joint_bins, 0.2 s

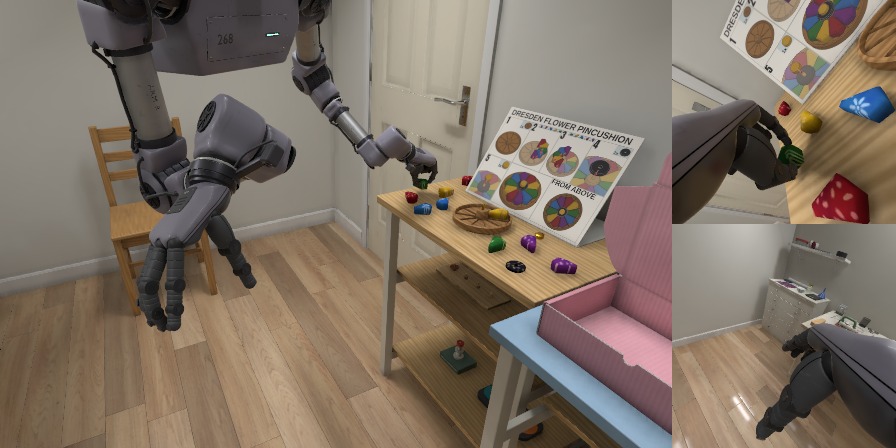R joints -11 -8 130 -51 -93 81, 339 -370 254, 34 -12 -93, -6 -99 10, 96, tips 15 -12 123, 26 105 124, 5 106 125, -16 106 122, -40 102 103. L joints -41 38 92 -30 -58 97, 188 615 48, -13 35 -93, -53 -82 -24, 14, tips 14 -26 124, 22 -66 125, 5 -45 63, -12 -42 56, -28 -39 51. Torso joints 741. Base. Camera 706 -634 566, -51 73 -45, 83 56 -1

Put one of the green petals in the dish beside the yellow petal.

128 128 128 128 128 128 255 128 128 128 128 128 128 128 128 128 128 128 128 128 128 128 138 109 145 120 111 105 0 128 128 128 128 128 128 128 128 128 128 128 128 128 128 128 128 128 128 128
